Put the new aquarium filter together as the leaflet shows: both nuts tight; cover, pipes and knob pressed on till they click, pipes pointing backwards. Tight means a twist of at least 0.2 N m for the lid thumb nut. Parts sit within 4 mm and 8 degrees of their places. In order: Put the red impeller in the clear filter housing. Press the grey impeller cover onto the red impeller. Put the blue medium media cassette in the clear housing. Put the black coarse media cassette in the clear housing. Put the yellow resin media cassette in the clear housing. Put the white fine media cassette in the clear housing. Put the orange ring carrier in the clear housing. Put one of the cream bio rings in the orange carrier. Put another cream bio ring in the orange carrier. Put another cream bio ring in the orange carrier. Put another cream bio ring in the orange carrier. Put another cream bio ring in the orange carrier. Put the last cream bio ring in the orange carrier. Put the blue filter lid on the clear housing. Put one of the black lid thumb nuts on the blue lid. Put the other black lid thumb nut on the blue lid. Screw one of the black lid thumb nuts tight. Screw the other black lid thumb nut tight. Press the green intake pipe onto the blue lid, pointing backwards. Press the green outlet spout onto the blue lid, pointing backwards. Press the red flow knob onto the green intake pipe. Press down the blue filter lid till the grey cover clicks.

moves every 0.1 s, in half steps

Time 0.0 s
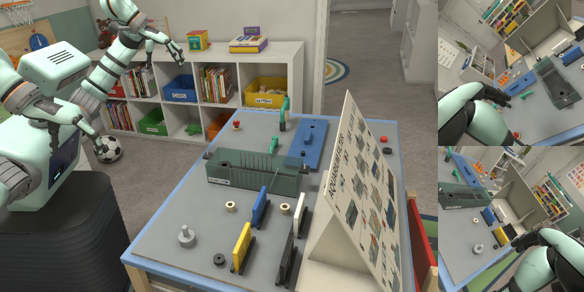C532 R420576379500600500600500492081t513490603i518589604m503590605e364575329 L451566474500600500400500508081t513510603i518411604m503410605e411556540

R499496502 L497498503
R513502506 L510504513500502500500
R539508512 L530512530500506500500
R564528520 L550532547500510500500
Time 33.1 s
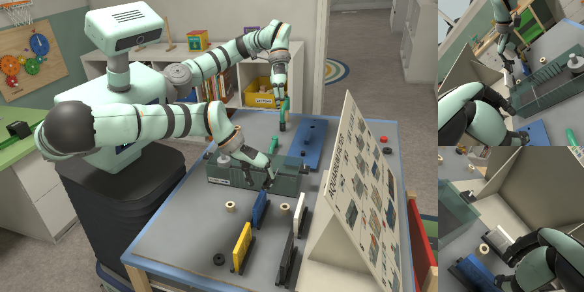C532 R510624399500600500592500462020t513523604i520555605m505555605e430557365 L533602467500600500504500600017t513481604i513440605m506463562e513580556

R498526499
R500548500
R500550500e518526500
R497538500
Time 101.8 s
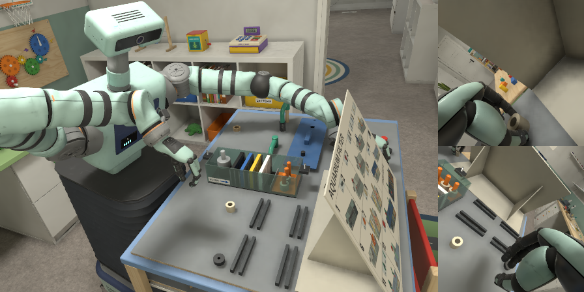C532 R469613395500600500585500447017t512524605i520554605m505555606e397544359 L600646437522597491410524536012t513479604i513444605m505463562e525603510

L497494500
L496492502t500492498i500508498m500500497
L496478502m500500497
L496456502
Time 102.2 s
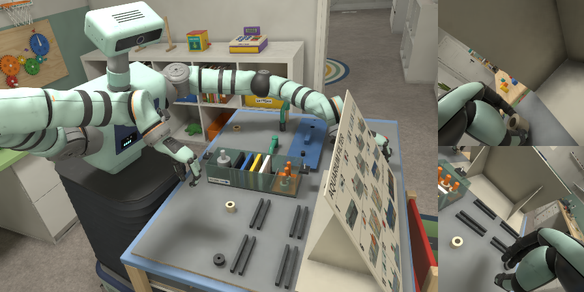C532 R469613395500600500585500447017t512524605i520554605m505555606e397544359 L600643437522597491410524536011t513478604i513445605m505463558e525602510

L488430505m500500497
L475406511i501507498
L453402518
L426420529t501495499i501505499m500500498e500458560
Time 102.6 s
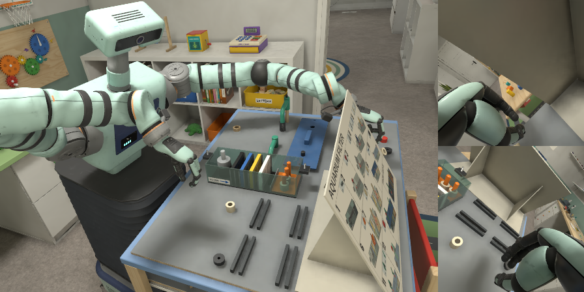C532 R469613395500600500585500447017t512524605i520554605m505555606e397544359 L593624440523597491410524536001t513471602i514452603m505463555e526594516

L411448535t499504502i499496502m500500507
L438478524t499502502i499498502
Lt499501502i499499502
Lt500497501i500503501
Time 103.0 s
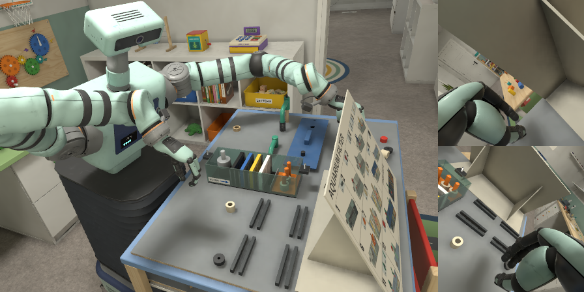C532 R469613395500600500584500447017t512524605i520554605m505555606e397544359 L583620444522597491410524536003t512472604i513450606m505464562e525590526

L498498499502502501500t500495500i500505500
Lt500495500i501506500
Lt500495500i501506499
Lt500496500
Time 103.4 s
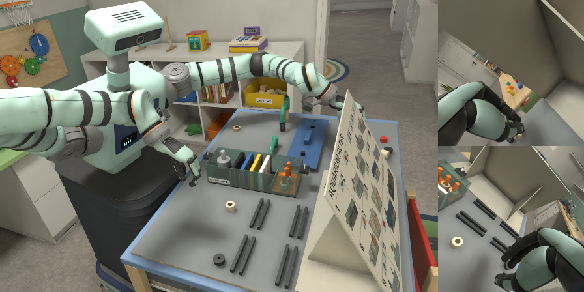C532 R469613395500600500585500447017t512524605i520554605m505555606e397544359 L583620444522597491410524537000t513467605i514456606m505463562e525589526

hold
L502494504t501495498i501506498
L516482516t501496498m500500498
L533476533500498503500m500500497
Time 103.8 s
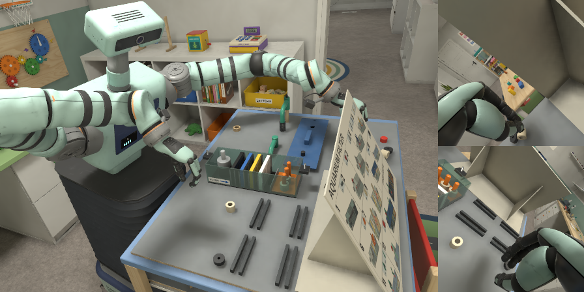C532 R469613395500600500585500447017t512524605i520554605m505555606e397544359 L586618446521597491410523537000t513466604i514458605m505463561e525589527

L554484553502496504500
L562498560t500496499m500500497
L550512547500498503500
L531514528
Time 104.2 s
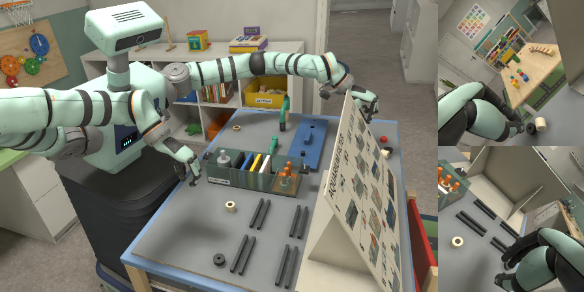C532 R469613395500600500585500447017t512524605i520554605m505555606e397544359 L598619457518598492409520536000t513467604i514458605m505463558e524589529

L513506513i501503499
Lt501496499
hold
Lt500497499
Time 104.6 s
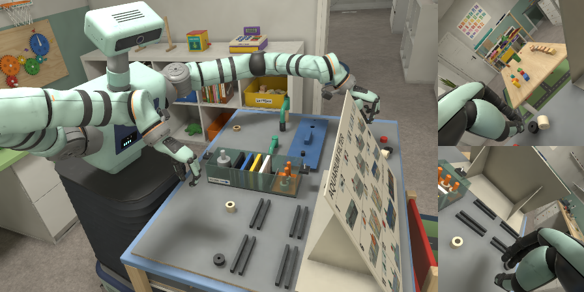C532 R469613395500600500585500447017t512524605i520554605m505555606e397544359 L599620458519598492409520535000t513467604i515458605m505463558e524590529

B499501499
B496507494
B492517485
B487527476
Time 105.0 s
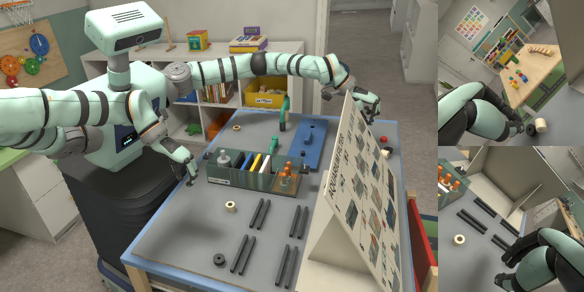C532 R467613396500600501583500445017t512524605i520554605m505555606e395544363 L598620456519598493410520538000t513467604i515458605m505463558e526590530

B482536468
B478544461
B476550456
B474554452
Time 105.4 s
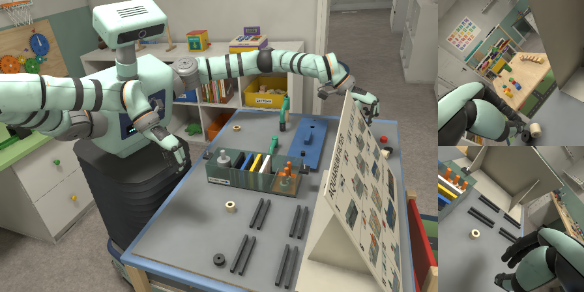C532 R458613412501600500575500434017t512524605i520554605m505555606e383544384 L596620453518598490415520549000t513467604i515458605m505463558e533590535

B473557450
B473558449
B473556450
B475551454
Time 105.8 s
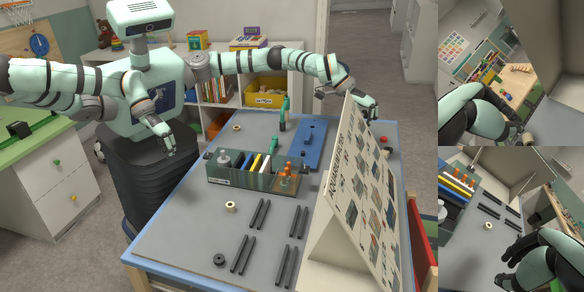C532 R451613428500600500565500424017t512524605i520554605m505555606e372544414 L594620450516598487423520560000t513467604i515458605m505463558e543590540

B478546460
B481539466
B485530473
B490520482
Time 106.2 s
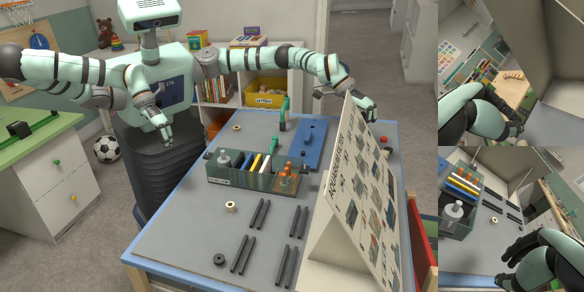C532 R448613442500600500556500417017t512524605i520554605m505555606e367544435 L592620448514598485430520569000t513467604i515458605m505463558e551590542

B495509492
hold
L494496498
Li500503499
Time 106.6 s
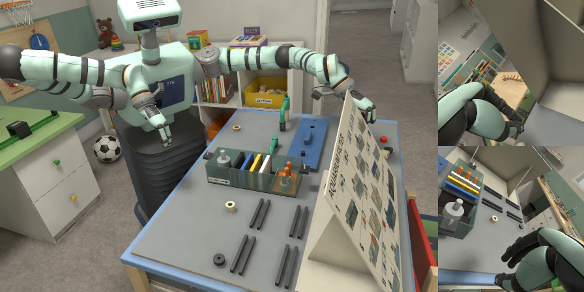C532 R447613442500600500555500417017t512524605i520554605m505555606e366544438 L590620446514598486431520570000t513467604i515458605m505463558e552590542

hold
hold
hold
hold
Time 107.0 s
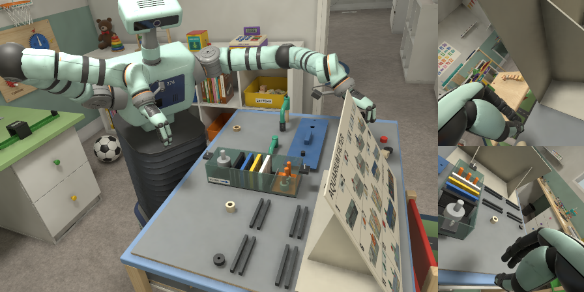C532 R447613442500600500556500417017t512524605i520554605m505555606e367544438 L591620447514598485431520569000t512467604i514457605m505463558e552590543

hold
Le498490493
Le497474497
Le497466495
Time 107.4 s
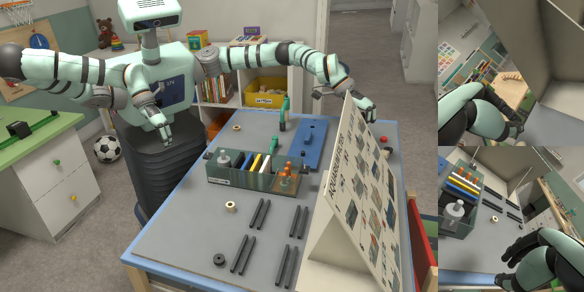C532 R447613442500600500556500417017t512524605i520554605m505555606e366544438 L591620447514598485431520569000t512467604i514457605m505463558e552587543

Le495466493
Le494468492
Le494474492
hold
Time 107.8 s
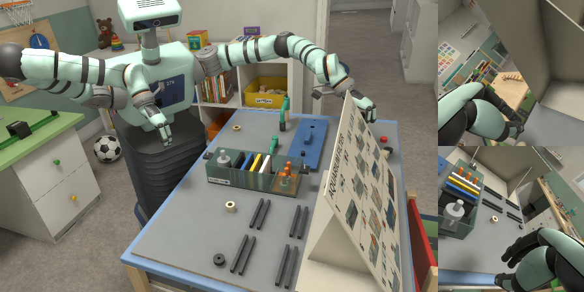C532 R447613442500600500556500417017t512524605i520554605m505555606e367544438 L591620447514598485431520569000t512467604i514457605m505463558e551579543

hold
hold
hold
hold
L522500508t500500499i500501500
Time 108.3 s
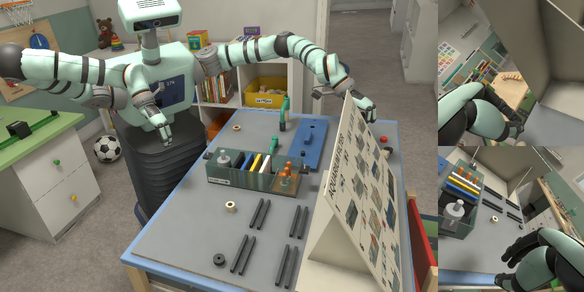C532 R447613442500600500556500417017t512524605i520554605m505555606e366544438 L591620447514598485431520569000t512467604i514457605m506463558e551579543

L551510514502500501500t500507500i499492501m500500502
L571534518503498503500t500516500i499482501m500500504
L583554520503498503500t500517500i498479500m500500504
L565554515502498501500i499485499
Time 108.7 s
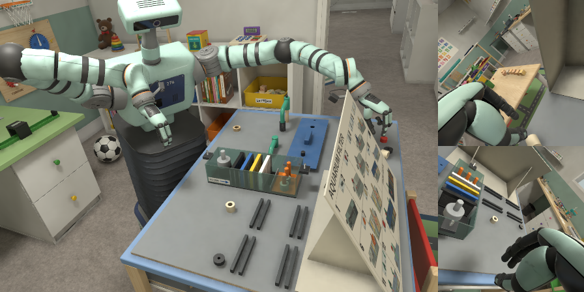C532 R447613442500600500556500417017t512524605i520554605m505555606e366544438 L603626450512598487430518569008t512476604i514448607m505463560e551585539

L541544511500498500500
L518524507i500498499
hold
hold
